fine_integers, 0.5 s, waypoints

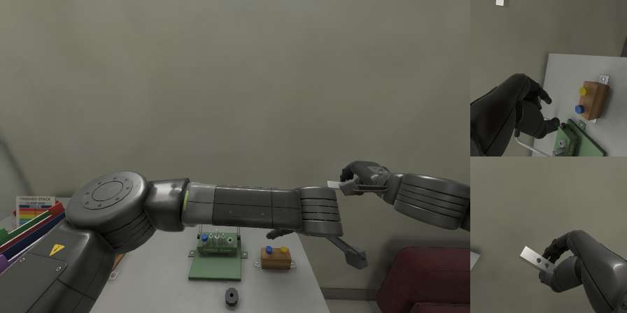R 602 -328 235, 57 -11 -81, 80 -15 58, 17, tips 15 31 124, 24 63 126, 6 63 125, -10 43 56, -22 42 51. L 527 -98 139, 26 45 -85, -86 51 1, 17, tips 15 -24 124, 15 -69 125, 7 -43 74, -10 -40 66, -22 -38 59. Base. Camera 187 -1 488, 93 2 -36, 2 -100 -1
60162,-32786,23544,20121,16635,5309,1718,1494,3119,12404,2357,6339,12552,577,6336,12472,-1039,4308,5592,-2206,4173,5065,52733,-9821,13933,-13085,23002,3821,1660,1496,-2444,12440,1529,-6897,12547,672,-4311,7368,-1020,-4012,6632,-2152,-3849,5896,0,0,0

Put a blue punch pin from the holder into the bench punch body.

60122,-32793,23599,20124,16629,5325,252,1695,4732,11895,2261,5638,12352,621,5649,12209,-1075,4258,5569,-2134,4093,5129,52546,-10057,10871,-13082,23011,3807,1671,1478,-2426,12440,1439,-6811,12548,665,-4262,7318,-1028,-4016,6606,-2130,-3839,5883,5,7,0
